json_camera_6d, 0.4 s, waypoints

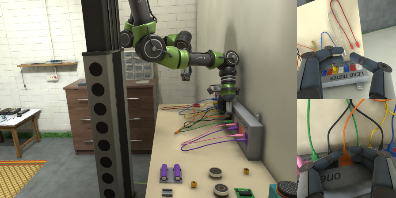R 332 70 1015, 0 89 46, 3 -46 89, 20, tips 0 -21 132, 12 14 131, -12 17 131. L 219 -103 1297, 4 96 27, 42 -26 87, 13, tips 0 15 129, 12 -14 131, -12 -15 131. Base. Camera 1225, -5 -96 -27
{"right": {"position": [0.332, 0.070, 1.015], "rotation": [-1.000, -0.014, 0.026, 0.029, -0.462, 0.886], "gripper": 0.020, "thumb": [0.000, -0.021, 0.132], "index": [0.012, 0.014, 0.131], "middle": [-0.012, 0.017, 0.131]}, "left": {"position": [0.219, -0.103, 1.297], "rotation": [-0.905, -0.076, 0.418, 0.423, -0.265, 0.867], "gripper": 0.013, "thumb": [0.000, 0.015, 0.129], "index": [0.012, -0.014, 0.131], "middle": [-0.012, -0.015, 0.131]}, "base": [0.000, 0.000, 0.000]}

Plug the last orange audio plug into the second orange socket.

{"right": {"position": [0.306, 0.044, 1.005], "rotation": [-0.973, -0.059, 0.225, 0.224, -0.505, 0.834], "gripper": 0.014, "thumb": [0.000, -0.017, 0.130], "index": [0.012, 0.014, 0.131], "middle": [-0.012, 0.015, 0.131]}, "left": {"position": [0.219, -0.103, 1.297], "rotation": [-0.905, -0.076, 0.418, 0.423, -0.265, 0.867], "gripper": 0.013, "thumb": [0.000, 0.015, 0.129], "index": [0.012, -0.015, 0.130], "middle": [-0.012, -0.015, 0.131]}, "base": [0.000, 0.000, 0.000]}
